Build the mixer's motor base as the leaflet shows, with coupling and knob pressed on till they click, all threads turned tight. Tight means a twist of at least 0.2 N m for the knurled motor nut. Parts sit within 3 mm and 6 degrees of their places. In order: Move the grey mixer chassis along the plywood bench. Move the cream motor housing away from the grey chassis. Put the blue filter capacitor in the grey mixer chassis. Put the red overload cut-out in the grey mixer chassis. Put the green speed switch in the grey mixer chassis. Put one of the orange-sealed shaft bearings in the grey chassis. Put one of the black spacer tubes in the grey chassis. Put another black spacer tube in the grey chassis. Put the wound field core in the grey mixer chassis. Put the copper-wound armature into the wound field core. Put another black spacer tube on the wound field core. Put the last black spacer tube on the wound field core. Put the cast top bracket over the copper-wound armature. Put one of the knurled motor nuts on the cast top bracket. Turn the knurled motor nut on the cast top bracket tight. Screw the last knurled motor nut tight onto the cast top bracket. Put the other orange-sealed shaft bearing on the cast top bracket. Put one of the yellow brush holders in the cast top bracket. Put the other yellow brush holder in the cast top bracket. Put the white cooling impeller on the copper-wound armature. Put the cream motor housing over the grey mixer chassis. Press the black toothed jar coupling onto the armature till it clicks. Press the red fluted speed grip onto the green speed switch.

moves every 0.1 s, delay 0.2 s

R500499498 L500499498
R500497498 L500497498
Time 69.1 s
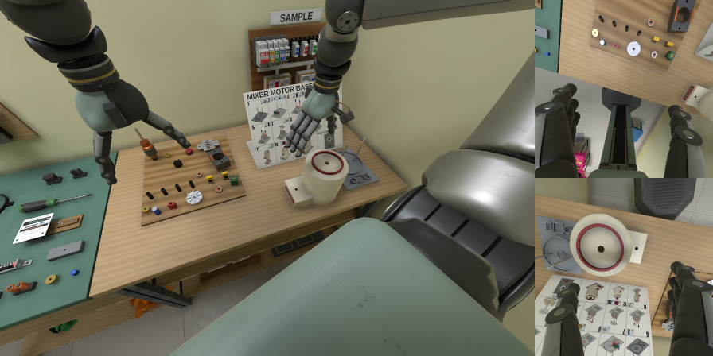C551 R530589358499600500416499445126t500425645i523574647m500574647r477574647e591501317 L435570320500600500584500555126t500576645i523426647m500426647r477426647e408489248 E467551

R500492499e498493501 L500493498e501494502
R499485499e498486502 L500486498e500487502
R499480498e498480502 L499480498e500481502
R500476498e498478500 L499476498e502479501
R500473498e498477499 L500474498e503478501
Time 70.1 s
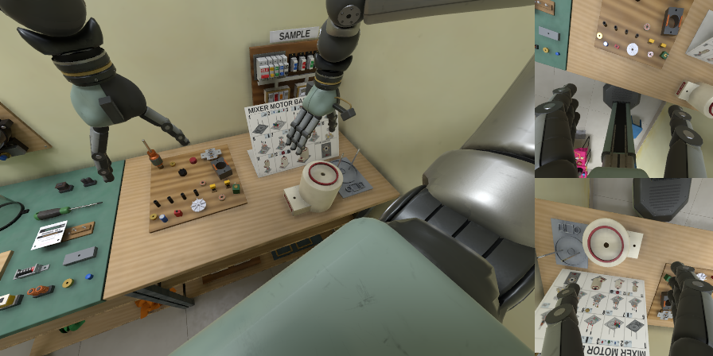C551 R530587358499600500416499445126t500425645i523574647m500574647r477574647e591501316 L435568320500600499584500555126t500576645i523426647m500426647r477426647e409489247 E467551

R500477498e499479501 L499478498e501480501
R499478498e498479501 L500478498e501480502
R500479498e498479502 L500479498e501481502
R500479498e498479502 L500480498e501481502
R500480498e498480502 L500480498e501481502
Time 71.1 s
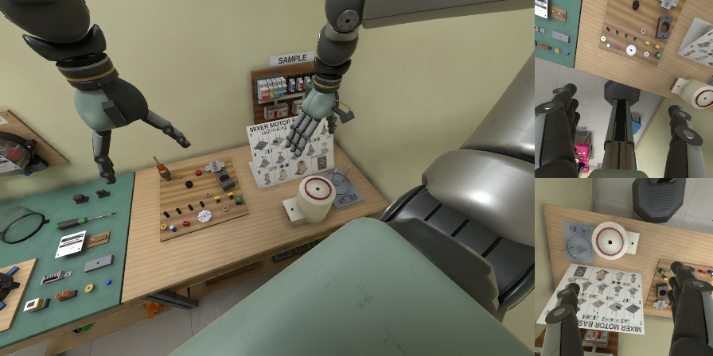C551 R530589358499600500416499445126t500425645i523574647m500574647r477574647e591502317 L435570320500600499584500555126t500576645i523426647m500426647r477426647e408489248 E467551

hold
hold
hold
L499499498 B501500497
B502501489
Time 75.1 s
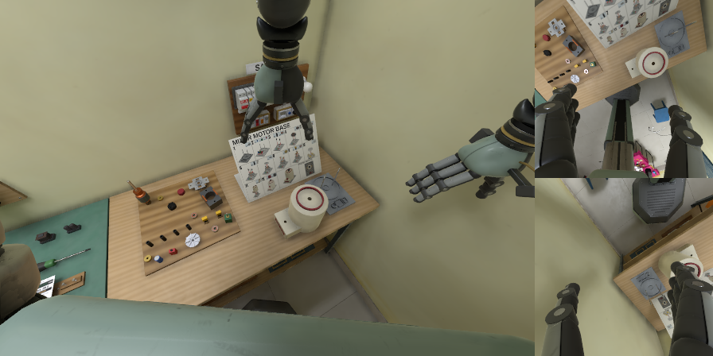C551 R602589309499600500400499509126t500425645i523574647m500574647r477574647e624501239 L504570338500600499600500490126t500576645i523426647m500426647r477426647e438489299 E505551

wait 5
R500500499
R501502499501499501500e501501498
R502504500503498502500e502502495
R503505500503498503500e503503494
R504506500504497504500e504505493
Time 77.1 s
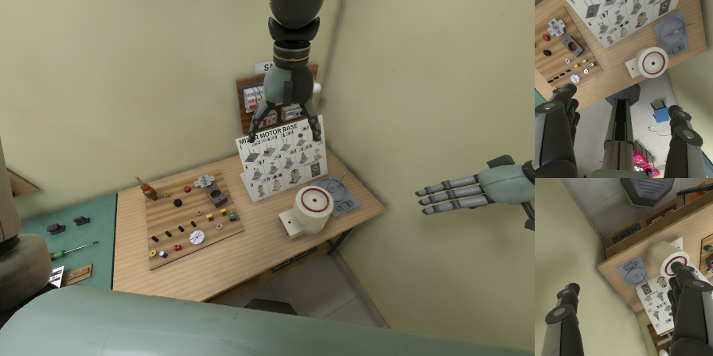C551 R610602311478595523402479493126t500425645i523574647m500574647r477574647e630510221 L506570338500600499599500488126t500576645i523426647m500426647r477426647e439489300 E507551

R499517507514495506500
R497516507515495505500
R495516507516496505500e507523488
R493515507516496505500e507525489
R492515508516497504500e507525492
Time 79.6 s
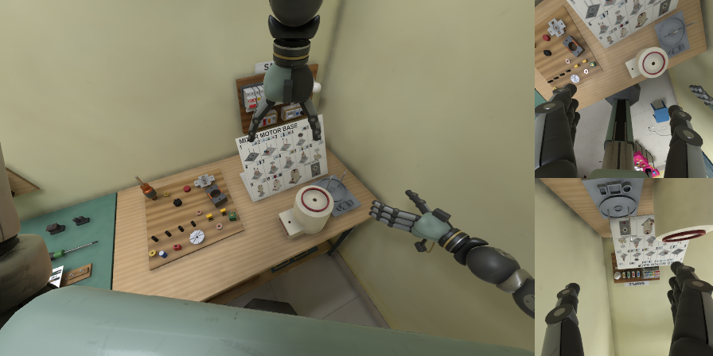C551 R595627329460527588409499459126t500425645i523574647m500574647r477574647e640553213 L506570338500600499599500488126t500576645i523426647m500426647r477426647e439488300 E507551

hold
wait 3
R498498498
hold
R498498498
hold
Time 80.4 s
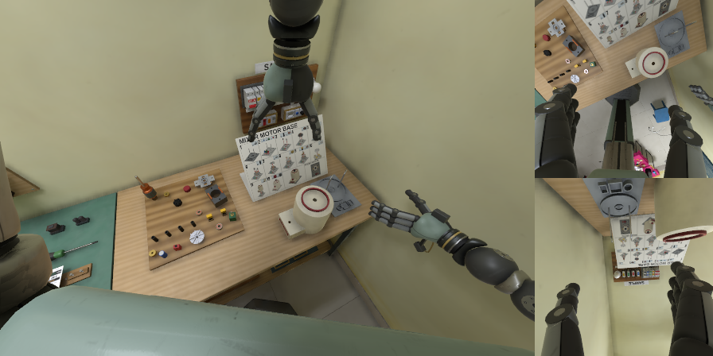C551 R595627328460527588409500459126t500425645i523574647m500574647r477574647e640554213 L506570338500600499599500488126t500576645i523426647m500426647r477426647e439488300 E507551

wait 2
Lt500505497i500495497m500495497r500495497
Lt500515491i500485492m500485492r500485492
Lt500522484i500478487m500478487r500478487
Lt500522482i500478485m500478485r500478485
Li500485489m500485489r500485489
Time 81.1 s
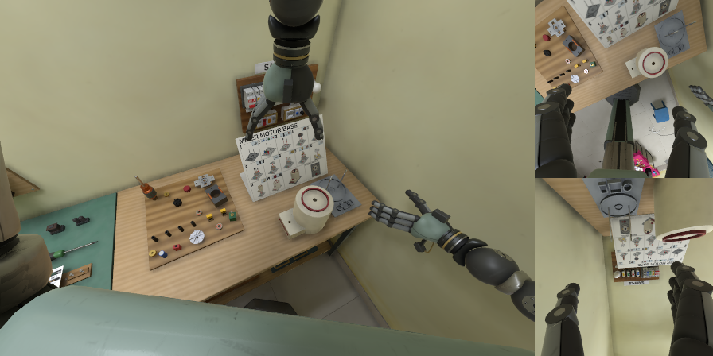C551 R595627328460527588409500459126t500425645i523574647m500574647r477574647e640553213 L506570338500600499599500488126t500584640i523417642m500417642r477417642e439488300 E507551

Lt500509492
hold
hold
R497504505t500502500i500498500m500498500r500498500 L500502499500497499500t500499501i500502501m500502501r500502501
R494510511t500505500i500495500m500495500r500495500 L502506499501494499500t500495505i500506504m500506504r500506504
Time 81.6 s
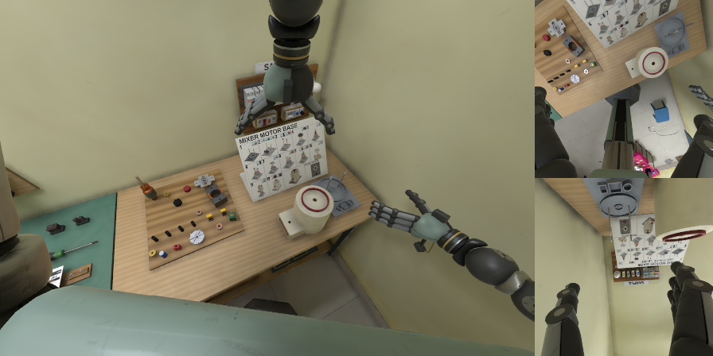C551 R595627328460527588409500459126t500425645i523574647m500574647r477574647e640553213 L506570338500600499599500488126t500602625i523398629m500398629r477398629e439488300 E507551

R490518521t500508500i500492500m500492500r500492500 L504513501501490498500t500492508i500510506m500510506r500510506
R487525529t500504500i500496500m500496500r500496500 L507518501501485497500t500489510i500511507m500511507r500511507
R485530534t500503500i500496500m500496500r500496500e498527549 L508521502501483497500t500496503i500502501m500502501r500502501
R485531534t500502500i500497500m500497500r500497500e494526551 L508520502501483496500t500483510i500509505m500509505r500509505
R485530535e491526547 L508520500500482496500t500496503i500501500m500501500r500501500
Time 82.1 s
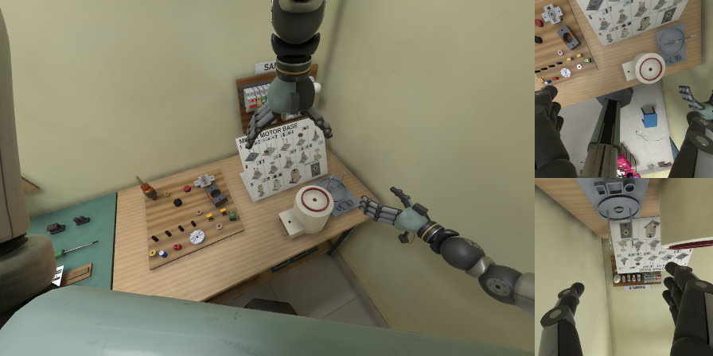C551 R590636339460527588409500459117t500432645i523566647m500566647r477566647e641561225 L509576339503600501600497507126t500594633i523409636m500409636r477409636e438492304 E507551

R485531533t500503499e487529543 L508520499500482496500t500498502i500504502m500504502r500504502
R485529532t500510502i500495501m500495501r500495501e485527540 L508520500500483496500t500490505i500507504m500507504r500507504
R486528530t500499499i500500499m500500499r500500499 L509521500500483496500t500501500i500499500m500499500r500499500
R488524527t500502501i500499500m500499500r500499500 L509521500500483496500t500497502i500499500m500499500r500499500
R489521524t500517501i500492501m500492501r500492501 L509521500500482496500t500505497
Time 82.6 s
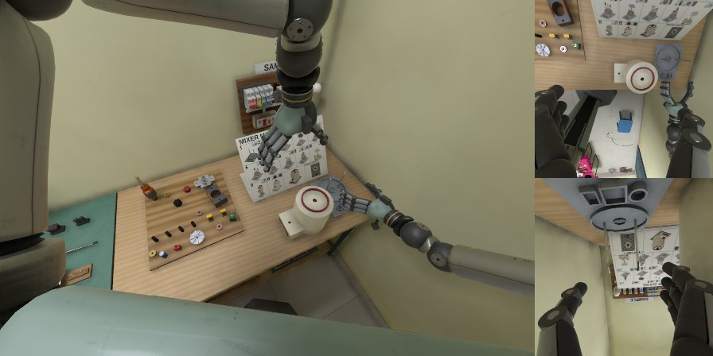C551 R583654358460526588409500459106t500437646i523561647m500561647r477561647e636576249 L515588340509600503592490539126t500584639i523415639m500415639r477415639e438501312 E507551

R491516519t500499499i500501500m500501500r500501500 L508520501499482496500
R493512513 L508520501499483495500
R495508508i500505499m500505499r500505499 L508520501499483495500
R496504505 L509521500499482495500
L509520500499483496500
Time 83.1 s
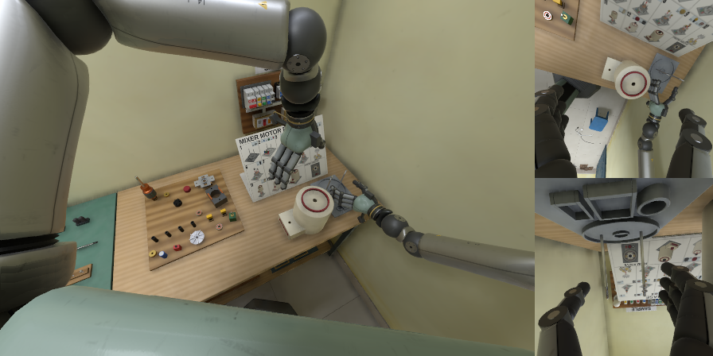C551 R578664369460527588409500459105t500438646i523561647m500561647r477561647e628586261 L521600340515599505573485567126t500588637i523413638m500413638r477413638e438510317 E507551

L509520500498483496500
R500499499 L509520501498483495500
L508521501498483495500
L507520501498483495500
L508520501498483495500
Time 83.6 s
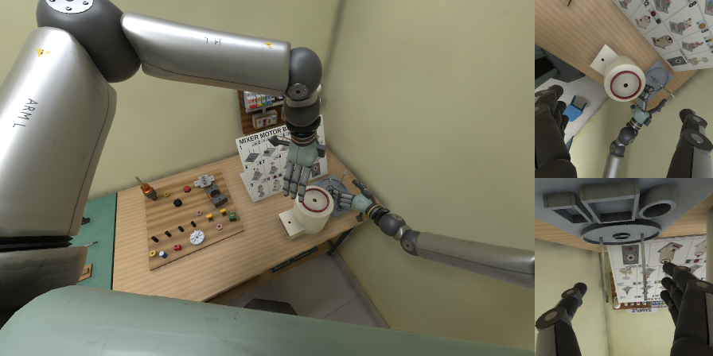C551 R578665370461527588409500459110t500436645i523563647m500563647r477563647e627587262 L526611341521597508546483587126t500588637i523413638m500413638r477413638e440521322 E507551

L509520501498483495500
L509521500497483495500e504518505
L508521500497484494500
L508520501497484494500
R498499499 L508520501496483494500
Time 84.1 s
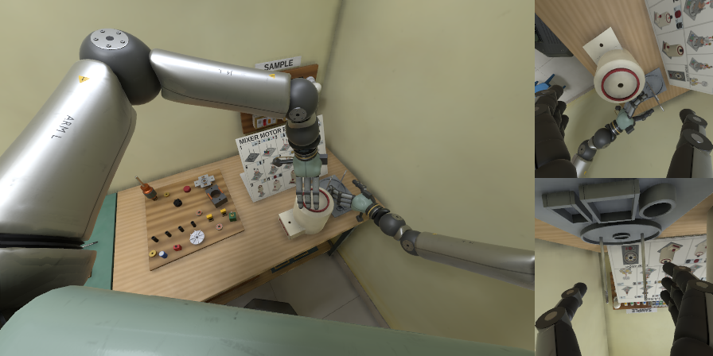C551 R578664370461527588409500459110t500436645i523563647m500563647r477563647e627587262 L532623342527596510514486598126t500588637i523413638m500413638r477413638e441531326 E507551

L509520501496483494500
L508520501497484495500
L508519500497485495500
L507516500497487495500
L505514500497489496500
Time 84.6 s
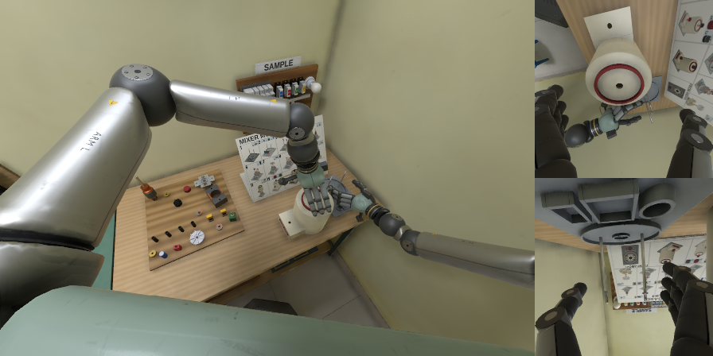C551 R578665370461527588409500459110t500436645i523563647m500563647r477563647e627587262 L537635343532594513482493598126t500588637i523413638m500413638r477413638e443543328 E507551

L504511500497491497500
L503508500498493497500
L502506500499496498500
L501505499
hold
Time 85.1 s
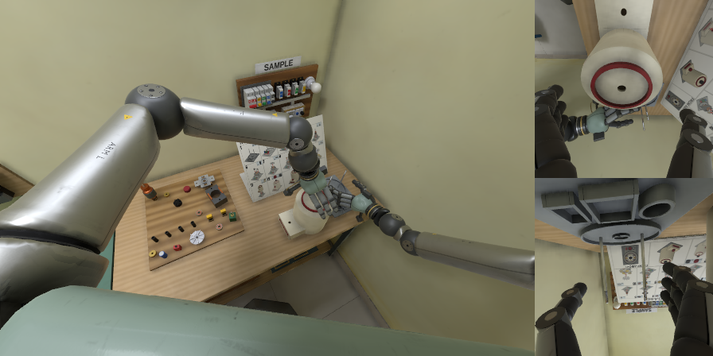C551 R578665370461527588409500459110t500436645i523563647m500563647r477563647e627587262 L540641344536592514464500593126t500588637i523413638m500413638r477413638e443551328 E507551

hold
L499499499
hold
hold
hold
L498498498
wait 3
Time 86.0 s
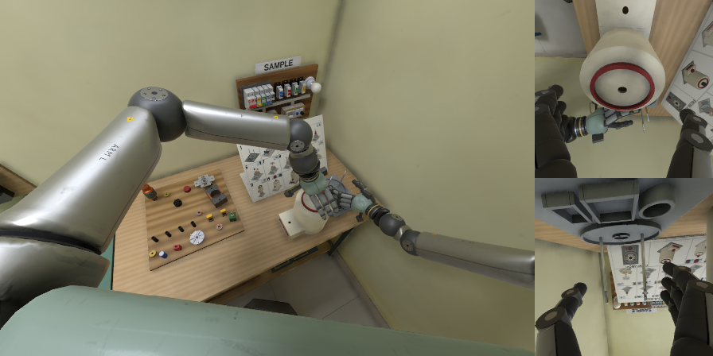C551 R578665370461527588409500459110t500436645i523563647m500563647r477563647e627587262 L541643344536592514464500593126t500588637i523413638m500413638r477413638e444552328 E507551

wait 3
R495497506500499500500
R490496513
R486497518501499499500
R486499521501499499500
R487500523
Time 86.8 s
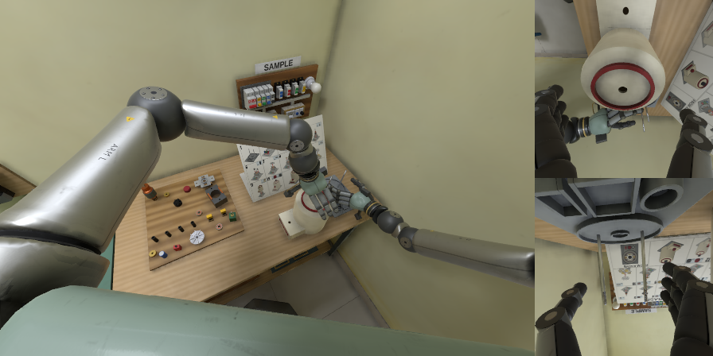C551 R576664373460527588409499458110t500436645i523563647m500563647r477563647e626588264 L541642344536592514464500593126t500588637i523413638m500413638r477413638e444552328 E507551

R488501522t500504500i500499500m500499500r500499500
R489502519t500507500i500495500m500495500r500495500e485505518
R491501517t500510500i500492500m500492500r500492500
R493500512t500510500i500490500m500490500r500490500
R495500507i500490500m500490500r500490500
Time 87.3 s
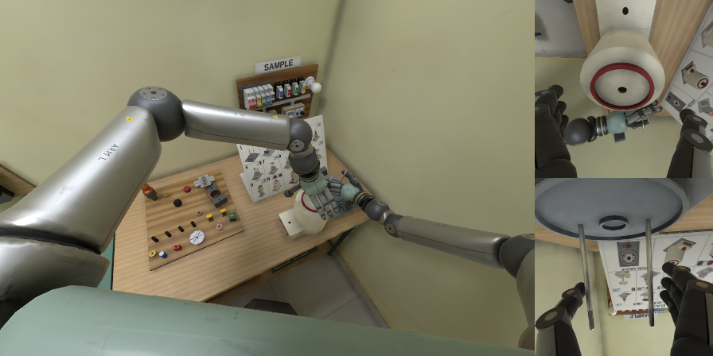C551 R570665385459526587409500457105t500439645i523561647m500561647r477561647e619591272 L541642344536592514464500593126t500588637i523413638m500413638r477413638e444552328 E507551

Rt500506500i500495500m500495500r500495500
R499499500t500502500i500501500m500501500r500501500
Rt500502501i500496500m500496500r500496500
Rt500496500i500499500m500499500r500499500
Rt500500499i500495500m500496500r500495500
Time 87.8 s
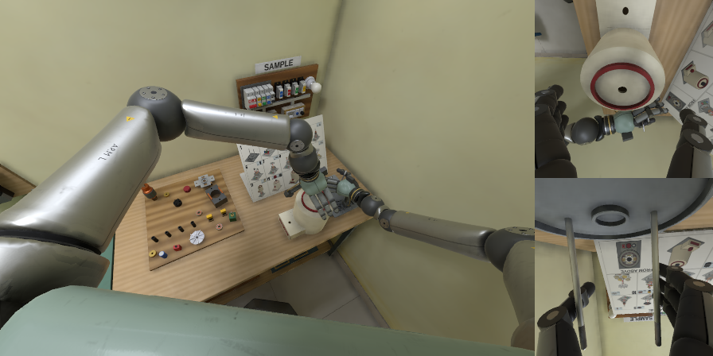C551 R568665389459526587409500458085t500448645i523551647m500551647r477551647e616592275 L541642344536592514464500593126t500588637i523413638m500413638r477413638e444552328 E507551

Rt500504500i500495500m500495500r500495500
hold
Rt500505500i500495500m500495500r500495500
Rt500504500i500495500m500495500r500495500
Ri500495500m500495500r500495500
Rt500503500i500495500m500495500r500495500
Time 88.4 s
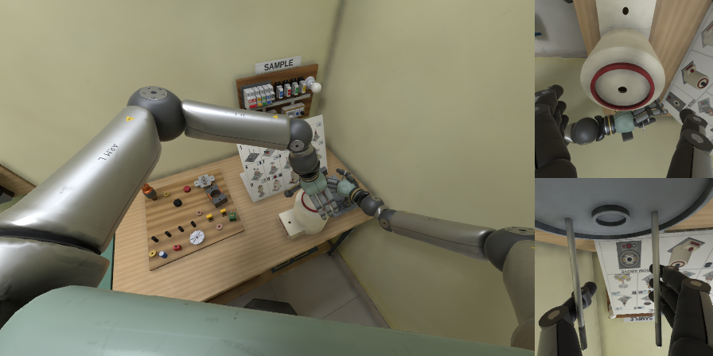C551 R568665389459526587409500458076t500451645i523544647m500544647r477544647e616592275 L541642344536592514464500593126t500588637i523413638m500413638r477413638e444552328 E507551

Rt500504500i500495500m500495500r500495500
Rt500504500i500495500m500495500r500495500
Rt500505500i500495500m500495500r500495500
Rt500499500i500495500m500495500r500495500
Ri500495500m500495500r500495500
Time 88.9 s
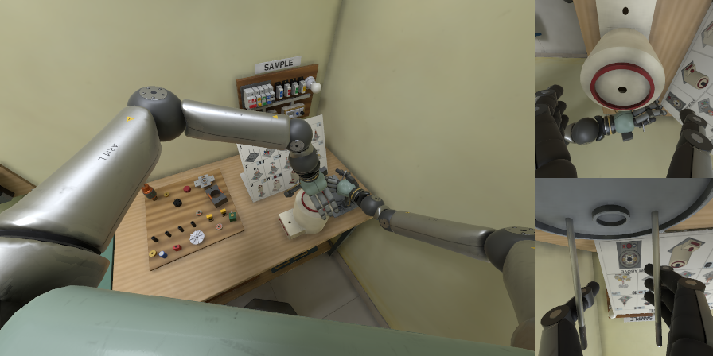C551 R568665389459526587409500458064t500455645i523537647m500537647r477537647e616592275 L541642344536592514464500593126t500588637i523413638m500413638r477413638e444552328 E507551

Ri500495500m500495500r500495500
Ri500495500m500495500r500495500
Ri500495500m500495500r500495500
Ri500494500m500494500r500494500
Ri500494500m500494500r500494500
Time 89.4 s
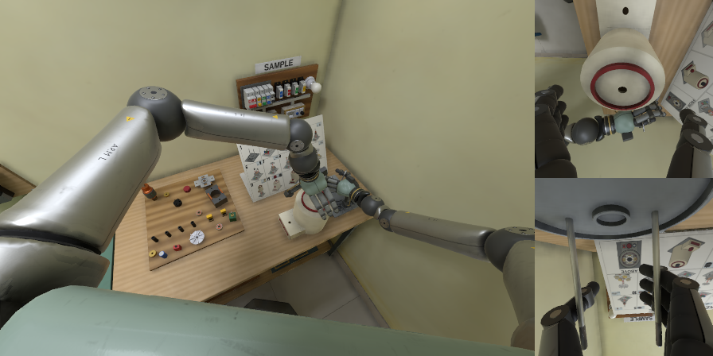C551 R568665389459526587409500458058t500455645i523530647m500530647r477530647e616592275 L541642344536592514464500593126t500588637i523413638m500413638r477413638e444552328 E507551

Ri500494500m500494500r500494500
Ri500494500m500494500r500494500
Ri500494500m500494500r500494500
Ri500499500m500494500r500500499
Ri500501500m500494500r500501500
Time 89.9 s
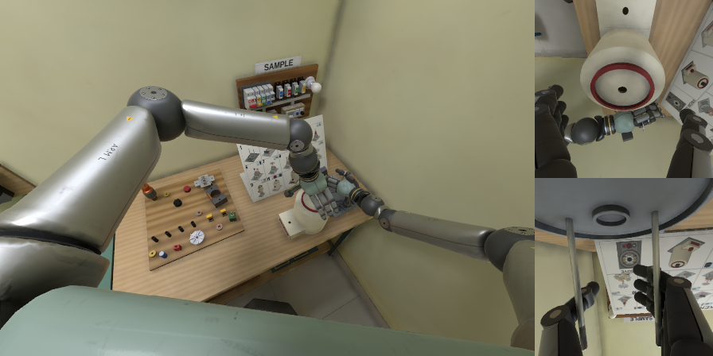C551 R568665389459526587409500458049t500455645i523521647m500521647r477521647e616592275 L541642344536592514464500593126t500588637i523413638m500413638r477413638e444552328 E507551

Rm500494500
Rt500509499i500494498m500496498r500495499
Rt500522497i500487496m500491496r500489497
Rt500533493i500483494m500486494r500484494
R499498499t500529493i500485495m500486495r500486495
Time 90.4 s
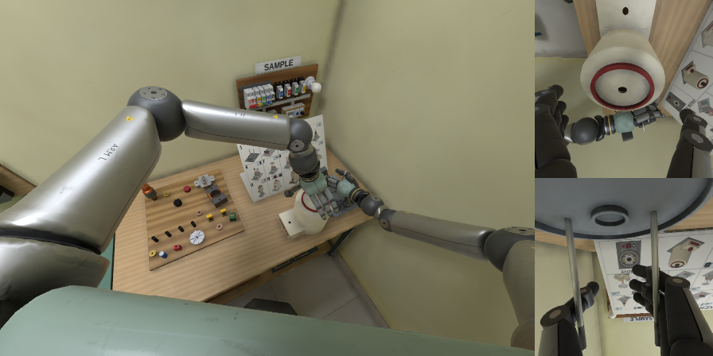C551 R568665389459526587409500458042t500455645i523520647m500515647r477520647e616592275 L541642344536592514464500593126t500588637i523413638m500413638r477413638e444552328 E507551

R499494498t500523494i500486495m500488495
R499490498t500517497i500486496m500489496r500492498
R499487499t500515498
R498487500i500487496m500491498
R498491499
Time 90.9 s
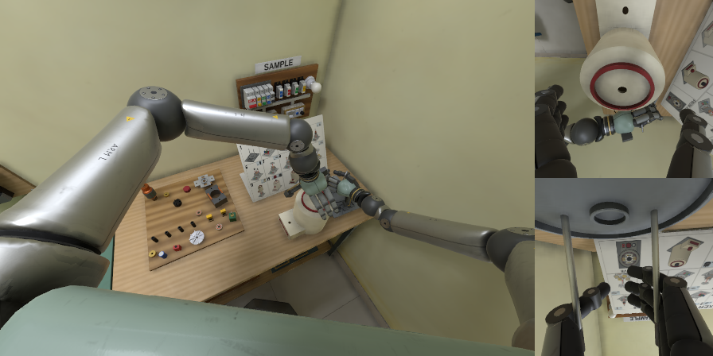C551 R568665388459526587410500457020t500471641i523514644m500509643r477511643e616591274 L541642343536592514464500593126t500588637i523413638m500413638r477413638e444552328 E507551

R499494499498500499500
hold
hold
hold
hold
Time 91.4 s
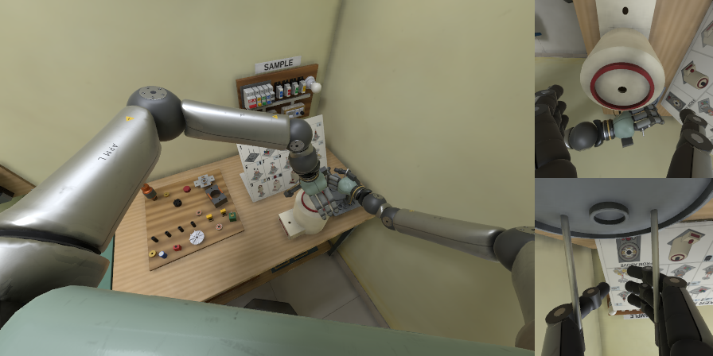C551 R568662389459526587409500458021t500471641i523514644m500509643r477511643e618590274 L541642344536592514464500593126t500588637i523413638m500413638r477413638e444552328 E507551

R498497499498500499500
hold
hold
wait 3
Ri500486495
hold
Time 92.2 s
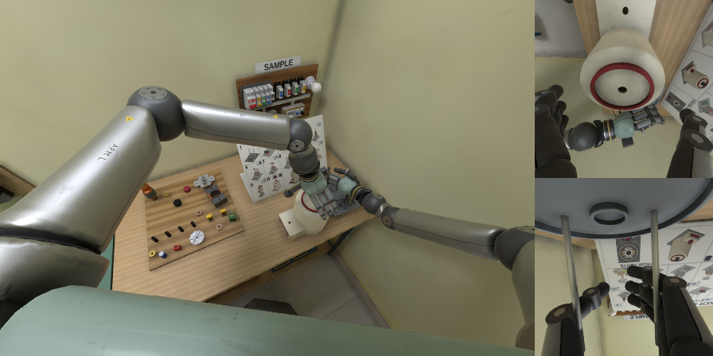C551 R568662389459527587409500458021t500471641i523513644m500509643r477511643e618589274 L541642343536592514464500593126t500588637i523413638m500413638r477413638e444552328 E507551

hold
R499498498 L499505497
L499512495
L499516495e503508500
R499497499 L499517496
L499516497
L498515498
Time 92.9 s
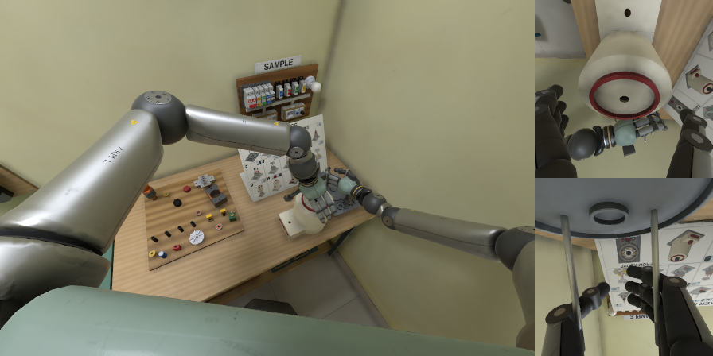C551 R568661389459527587409500458021t500471641i523513644m500509643r477511643e618589274 L541647342536592514464500593126t500588637i523413638m500413638r477413638e444554328 E507551

L498512499
L498507499
L499503498
hold
hold
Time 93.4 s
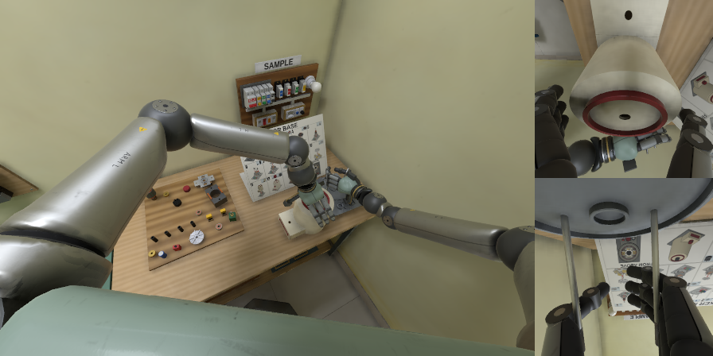C551 R568661389459527587409500458021t500471641i523513644m500509643r477511643e618589274 L541654342536592514464500593126t500588637i523413638m500413638r477413638e445558328 E507551

Lt500499501i500501501m500501501r500501501
Lt500496503i500505503m500505503r500505503
Lt500495503
Lt500494503i500505503m500505503r500505503
Lt500495503i500504503m500504503r500504503
Lt500502499
Li500504503m500504503r500504503
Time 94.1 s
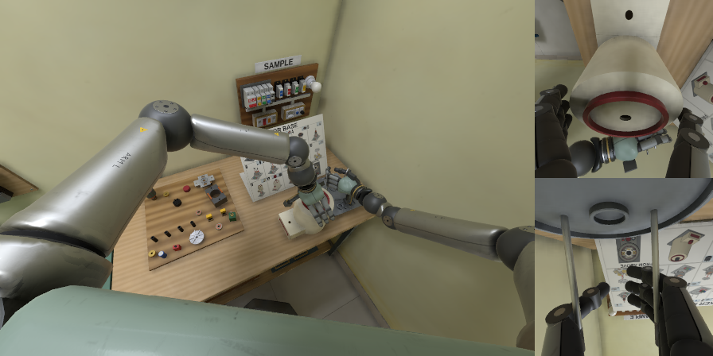C551 R568661389459527587409500458021t500471641i523513644m500509643r477511643e618589274 L541654342536592514464500593126t500584639i523417641m500417641r477417641e445559328 E507551

Li500505503m500505503r500505503
Li500506503m500506503r500506503
Li500506502m500501500r500506502
Li500506501r500506501
hold
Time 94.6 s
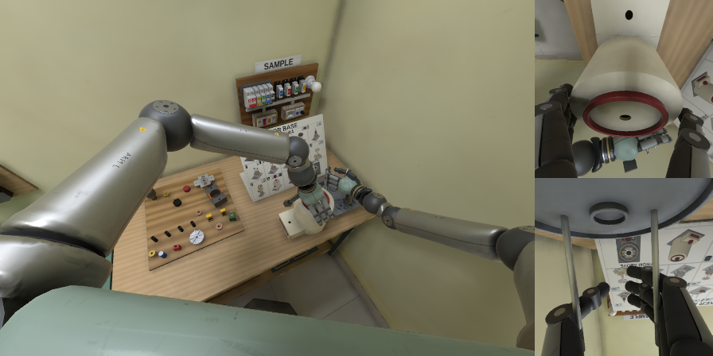C551 R568661389459526587409500458021t500471641i523513644m500509643r477511643e618589274 L541654342536592514464500593126t500586639i523424645m500422645r477423645e445559328 E507551

Lt500493504i500504502m500503502r500504502
Lt500476510i500512504m500513505r500513504
Lt500459512i500522506m500522507r500523506
Lt500454511i500526505m500524506r500527505
L499498499t500451511i500528505m500526507r500528505
